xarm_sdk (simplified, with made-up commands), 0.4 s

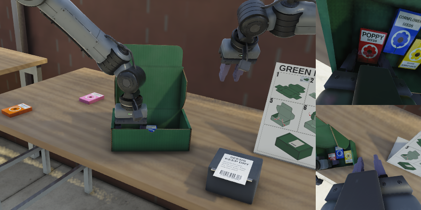R 274 22 246, 45 24 -86, 47 -88 0, 32. L 155 282 17, 1 0 -100, 46 -89 0, 64. Base. Camera -655 -110 525, 86 33 -39, 37 -93 5
right.set_servo_cartesian([274.0, 21.8, 246.0, 179.9, -30.5, 28.2])
right.set_gripper_position(286)
left.set_servo_cartesian([155.4, 282.2, 16.9, 179.8, -0.5, 27.1])
left.set_gripper_position(579)
base.move(0.0, 0.0, 0.0)

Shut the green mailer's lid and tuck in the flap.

right.set_servo_cartesian([273.9, 21.7, 246.0, 179.9, -30.5, 28.2])
left.set_servo_cartesian([151.6, 280.8, 70.8, 179.8, -0.5, 27.1])
